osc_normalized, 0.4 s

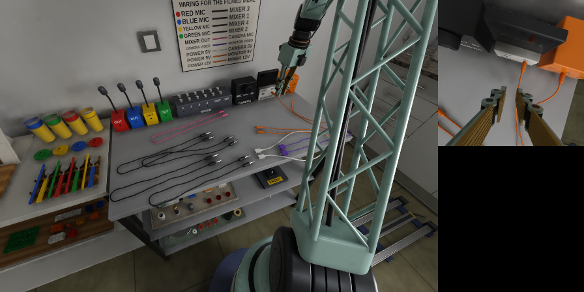R 739 -463 103, 9 0 -100, 13 -99 1, 24. Base. Head -22 47. Camera 53 180 607, 63 -25 -74, -37 -93 0

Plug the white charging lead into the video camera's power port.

[-0.385, 0.341, 0.009, 0.015, -0.051, 0.438, 0.73, 0.000, 0.000, 0.000, 0.000, 0.000]
